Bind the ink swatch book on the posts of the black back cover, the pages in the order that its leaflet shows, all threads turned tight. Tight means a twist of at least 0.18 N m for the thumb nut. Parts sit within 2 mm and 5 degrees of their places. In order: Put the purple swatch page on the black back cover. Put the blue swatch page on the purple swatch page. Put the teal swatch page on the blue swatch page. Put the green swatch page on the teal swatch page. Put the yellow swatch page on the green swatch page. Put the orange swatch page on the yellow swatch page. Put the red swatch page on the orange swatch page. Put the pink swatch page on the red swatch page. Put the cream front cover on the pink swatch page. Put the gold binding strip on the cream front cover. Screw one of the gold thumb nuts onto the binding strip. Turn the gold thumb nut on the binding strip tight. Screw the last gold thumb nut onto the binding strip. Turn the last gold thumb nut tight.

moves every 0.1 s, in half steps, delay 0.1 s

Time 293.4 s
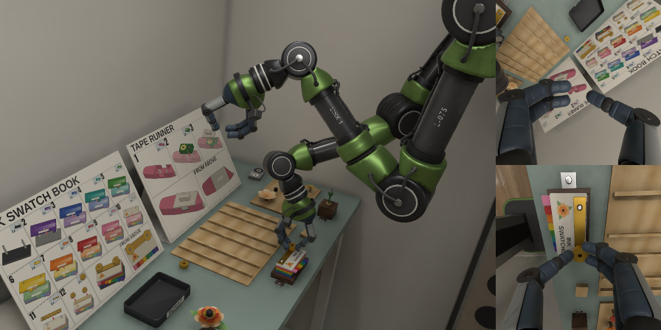C527 R553698523500600500410500543013t500485644i512514646m488516646e614609549 L499612504461591516411468467020t500519629i512482631m488482631e596619466

R503498501500552500500
R503498501500552500500
R503498501498552501500
R503498501498550501500
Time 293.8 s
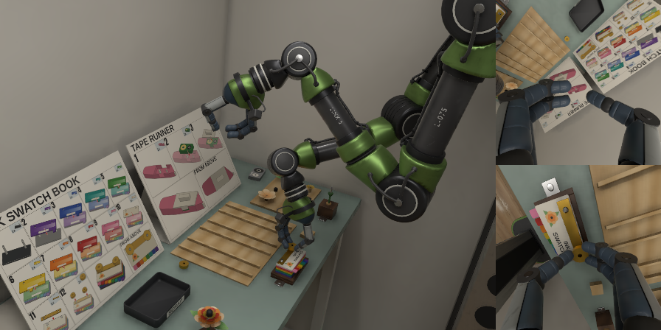C527 R553698523500600500426500567013t500485644i512513645m488516646e618611551 L499612504461591516411468467020t500519629i512482631m488482631e596619466

R503498501500550500500
R503498501500550500500
R503498501500550500500
R504498500498540501500
